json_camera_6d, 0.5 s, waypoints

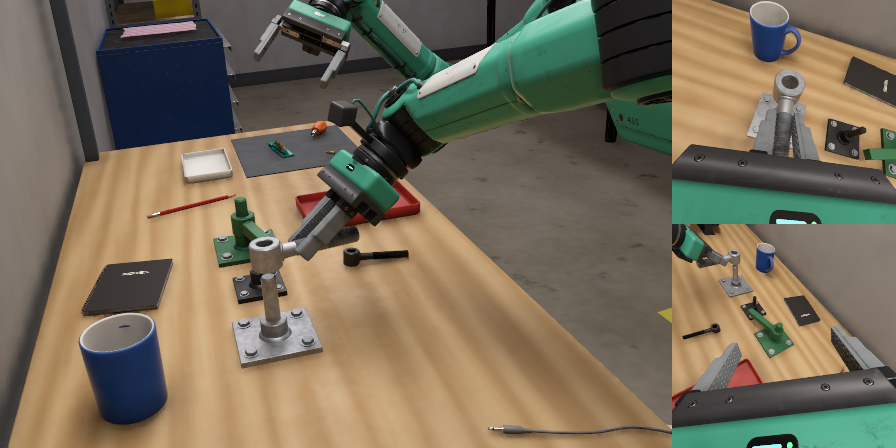R -73 -262 1156, -40 78 -48, -91 -40 10, 110. L -39 24 849, -68 73 1, -37 -36 86, 19. Camera 480, -7 -91 -40
{"right": {"position": [-0.073, -0.262, 1.156], "rotation": [0.110, -0.476, -0.872, -0.910, -0.401, 0.104], "gripper": 0.110}, "left": {"position": [-0.039, 0.024, 0.849], "rotation": [-0.634, -0.576, -0.516, -0.372, -0.358, 0.856], "gripper": 0.019}}

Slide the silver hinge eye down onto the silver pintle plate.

{"right": {"position": [-0.072, -0.262, 1.156], "rotation": [0.111, -0.476, -0.873, -0.910, -0.402, 0.103], "gripper": 0.110}, "left": {"position": [-0.040, 0.030, 0.852], "rotation": [-0.631, -0.578, -0.517, -0.373, -0.358, 0.856], "gripper": 0.000}}
